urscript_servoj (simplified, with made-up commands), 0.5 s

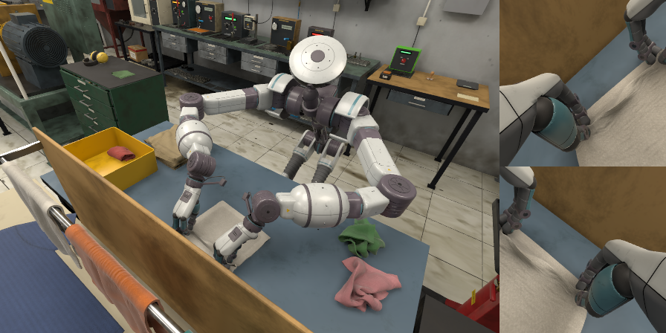R joints 125 35 -92 91 56 -62 58, 914 -78 22, 5 1 -100, 99 12 5, 0, tips 23 51 151, 30 72 154, 6 71 153. L joints 120 40 -84 88 62 -58 37, 926 130 22, 4 -1 -100, -96 29 -4, 0, tips 22 -50 151, 30 -70 154, 6 -69 153. Torso joints 266. Base. Camera 1312 462 825, -65 -45 -61, -60 80 5
right: servoj([2.1882, 0.6169, -1.6084, 1.5876, 0.9745, -1.0892, 1.0148])
right: rq_move(254)
right: set_thumb([0.023, 0.051, 0.151])
right: set_index([0.030, 0.072, 0.154])
right: set_middle([0.006, 0.071, 0.153])
left: servoj([2.1006, 0.6933, -1.4738, 1.5343, 1.0868, -1.0148, 0.6527])
left: rq_move(255)
left: set_thumb([0.022, -0.050, 0.151])
left: set_index([0.030, -0.070, 0.154])
left: set_middle([0.006, -0.069, 0.153])
set_torso([0.266])
set_base([0.000, 0.000, 0.0000])

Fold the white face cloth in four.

right: servoj([2.1964, 0.6248, -1.5988, 1.6020, 0.9795, -1.1003, 1.0151])
right: rq_move(255)
right: set_thumb([0.025, 0.074, 0.141])
right: set_index([0.029, 0.054, 0.147])
right: set_middle([0.007, 0.065, 0.151])
left: servoj([2.1065, 0.7005, -1.4669, 1.5472, 1.0881, -1.0247, 0.6538])
left: set_thumb([0.024, -0.073, 0.141])
left: set_index([0.029, -0.052, 0.147])
left: set_middle([0.006, -0.062, 0.151])
